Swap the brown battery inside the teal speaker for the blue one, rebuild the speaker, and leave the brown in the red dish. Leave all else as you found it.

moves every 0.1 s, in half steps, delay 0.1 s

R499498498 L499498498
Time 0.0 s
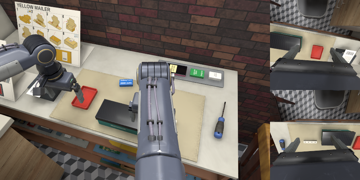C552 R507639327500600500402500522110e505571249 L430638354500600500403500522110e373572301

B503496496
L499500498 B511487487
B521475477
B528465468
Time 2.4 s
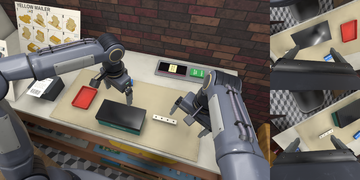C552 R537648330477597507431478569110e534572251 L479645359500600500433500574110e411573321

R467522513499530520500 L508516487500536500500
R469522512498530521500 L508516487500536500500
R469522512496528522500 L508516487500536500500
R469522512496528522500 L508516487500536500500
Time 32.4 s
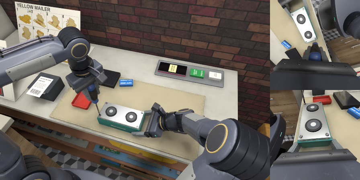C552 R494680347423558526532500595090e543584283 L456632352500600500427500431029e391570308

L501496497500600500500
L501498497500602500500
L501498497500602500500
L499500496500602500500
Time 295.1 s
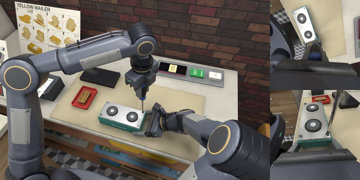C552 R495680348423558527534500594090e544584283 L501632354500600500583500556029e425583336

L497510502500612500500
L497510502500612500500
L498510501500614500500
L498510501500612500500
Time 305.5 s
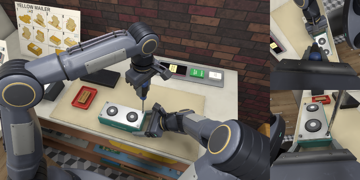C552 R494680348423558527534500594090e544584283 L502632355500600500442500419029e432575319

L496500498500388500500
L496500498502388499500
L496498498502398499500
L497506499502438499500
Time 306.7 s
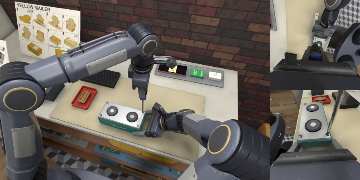C552 R494680348423558527534500594090e544584283 L502633354500600500462500407029e432575317

L500512500500606500500
L500512500500604500500
L499512498500606500500
L499512498500606500500
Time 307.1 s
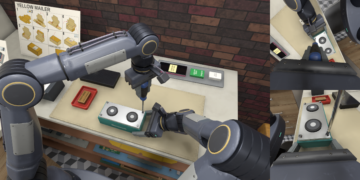C552 R494680348423558527534500594090e544584283 L502633354500600500412500452029e431576320

L497512499500608500500
L497512499500608500500
L497512499500606500500
L499512498500606500500e492512527
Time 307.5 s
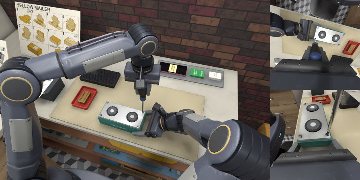C552 R494680348423558527534500594090e544584283 L502633354500600500407500537029e429577325

L499512498500608500500
L497512499500604500500
L497512499500604500500
L497512499500606500500
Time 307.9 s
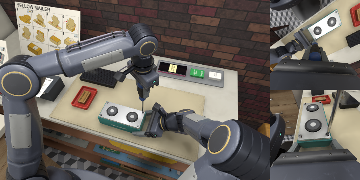C552 R494680348423558527534500594090e544584283 L502633354500600500461500592029e427579329

L497512499500604500500
L497512499500604500500
L497512499500606500500
L497512499500608500500
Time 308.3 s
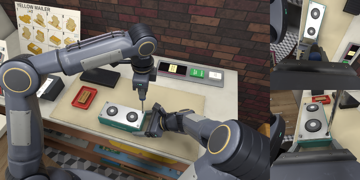C552 R494680348423558527534500594090e544584283 L501633354500600500527500596029e426581332

L497512499500606500500
L496512501500606500500e493518529
L497512502500606500500
L497512502500604500500
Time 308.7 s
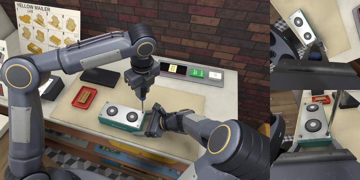C552 R494680348423558527534500594090e544584283 L501633354500600500587500550029e425583336

L498512501500600500500
L498512501500562500500
L498512501500524500500
hold
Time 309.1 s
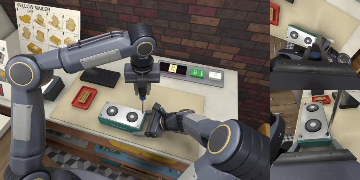C552 R494680348423558527534500594090e544584283 L501633354500600500600500497029e425586340

hold
L497510499502492499500
L497504499502480499500
L496488498500484500500
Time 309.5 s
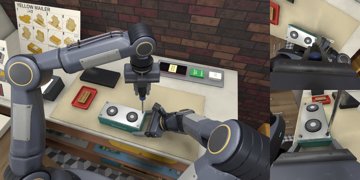C552 R494680348423558527534500594090e544584283 L501633354500600500600500504029e425585339

L490472490
L472470466
L454480444
L454490447500500500500
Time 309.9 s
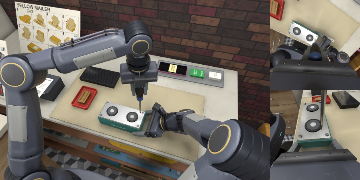C552 R494680348423558527533500594090e544584283 L496628348500600500600500506029e419582335

L462496458
L480498478
L494498492
hold
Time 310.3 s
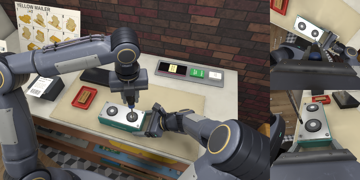C552 R494680348423558527534500594090e544584283 L491628342500600500600500507029e414579333

hold
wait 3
L497498499500484500500
L497498499500470500500
L499498498500466500500
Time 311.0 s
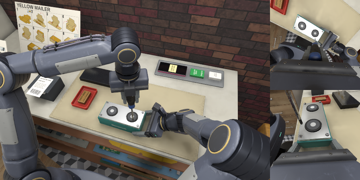C552 R494680348423558527533500594090e544584283 L491628342500600500599500515029e414579332

L498498497500468500500
L498498497502468499500
L499498498502466499500
L499498498500466500500
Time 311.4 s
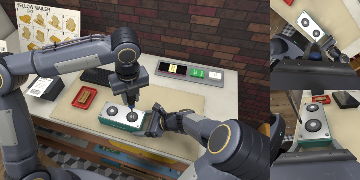C552 R494680348423558527533500594090e544584283 L491628342500600500593500536029e414578330

L497500499500468500500
L498500497500468500500
L498498497500466500500
L499498498500466500500
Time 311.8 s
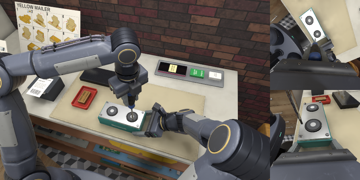C552 R494680348423558527533500594090e544584283 L491628342500600500581500559029e414577329

L497498499500468500500
L499498498500468500500
L499498498500466500500
L497498499500466500500e500500500
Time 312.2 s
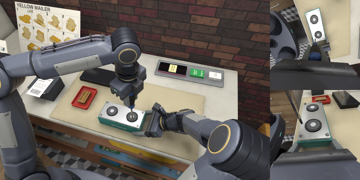C552 R494680348423558527533500594090e544584283 L491628342500600500563500577029e414576327

L498498497502466499500
L498500497500468500500
L499500496500468500500
L510504490500472500500
